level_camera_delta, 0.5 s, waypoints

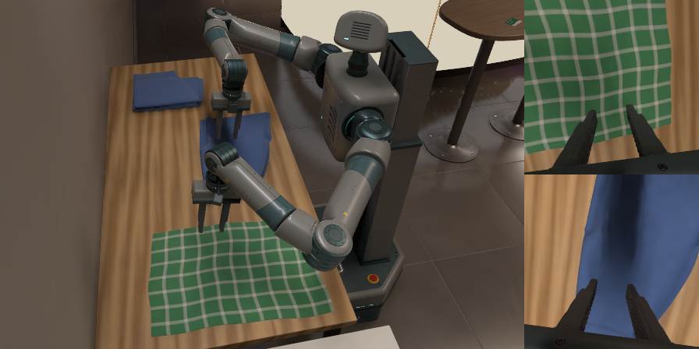R -119 1044 1320, -14 99 -3, 97 14 18, 49. L -142 1045 892, -17 99 -3, -97 -17 -18, 49. Base. Camera 1972, 0 68 73, 100 0 0

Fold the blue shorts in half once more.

R501499503 L501498502500500500500 B509511500
